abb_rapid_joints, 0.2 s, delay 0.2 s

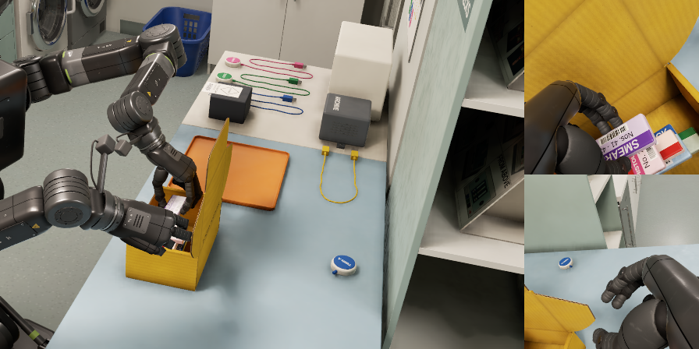R joints 92 39 -57 76 96 -63 43, 631 -118 1104, -9 74 -67, 99 13 0, 30, tips 15 24 124, 23 69 125, 7 70 125, -10 40 66, -21 39 59. L joints 119 29 -102 106 70 -85 93, 529 92 992, 3 0 -100, -97 -26 -3, 31, tips 15 -22 124, 24 -67 125, 6 -68 125, -10 -43 55, -22 -42 51. Torso joints 222. Base. Camera 1134 -1016 1853, -30 80 -52, 90 42 12
T_ROB_R: MoveAbsJ [91.5,38.6,-56.7,75.7,95.7,-63.0,42.6], vmax, fine, tool0;
T_ROB_R: g_MoveTo 29.9;
T_ROB_R: Set_thumb [14.8,24.2,124.5];
T_ROB_R: Set_index [23.3,68.6,125.3];
T_ROB_R: Set_middle [6.5,69.6,125.0];
T_ROB_R: Set_ring [-9.7,39.9,66.1];
T_ROB_R: Set_little [-21.2,39.5,59.5];
T_ROB_L: MoveAbsJ [119.1,29.0,-101.8,106.3,70.0,-84.9,93.3], vmax, fine, tool0;
T_ROB_L: g_MoveTo 30.9;
T_ROB_L: Set_thumb [14.6,-21.6,124.3];
T_ROB_L: Set_index [24.1,-67.0,125.3];
T_ROB_L: Set_middle [5.8,-67.9,124.7];
T_ROB_L: Set_ring [-9.9,-42.7,55.4];
T_ROB_L: Set_little [-22.2,-42.2,50.5];
Set_torso [222.2];
Set_base [0.0,0.0,0.0];

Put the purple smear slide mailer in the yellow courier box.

T_ROB_R: MoveAbsJ [91.7,38.6,-56.7,75.7,95.7,-63.1,42.6], vmax, fine, tool0;
T_ROB_R: g_MoveTo 29.8;
T_ROB_R: Set_thumb [14.8,24.4,124.8];
T_ROB_R: Set_index [23.3,68.8,125.4];
T_ROB_R: Set_middle [6.8,69.7,125.1];
T_ROB_R: Set_ring [-9.7,39.9,66.2];
T_ROB_R: Set_little [-20.8,39.5,58.7];
T_ROB_L: MoveAbsJ [115.7,28.6,-104.7,107.5,66.2,-82.7,96.4], vmax, fine, tool0;
T_ROB_L: g_MoveTo 16.4;
T_ROB_L: Set_thumb [17.6,-40.6,119.3];
T_ROB_L: Set_index [22.5,-57.3,122.6];
T_ROB_L: Set_middle [5.5,-61.0,122.4];
T_ROB_L: Set_ring [-10.0,-42.9,55.3];
T_ROB_L: Set_little [-21.9,-42.2,50.4];
Set_torso [221.3];
Set_base [0.0,0.1,0.0];
